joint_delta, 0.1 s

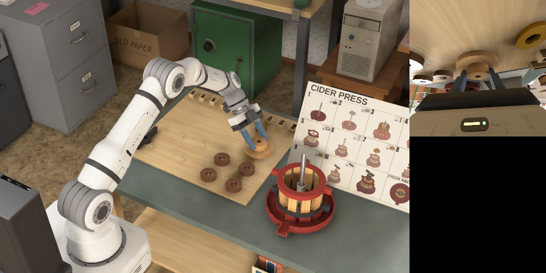R joints 4 58 72 -43 67 126, 686 -183 40, -18 -62 -77, 96 -28 0, 50. Torso joints 447. Base. Camera -603 -826 1303, 63 42 -65, 52 -85 -5

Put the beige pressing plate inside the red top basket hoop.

R500496500501503497490 B500500500
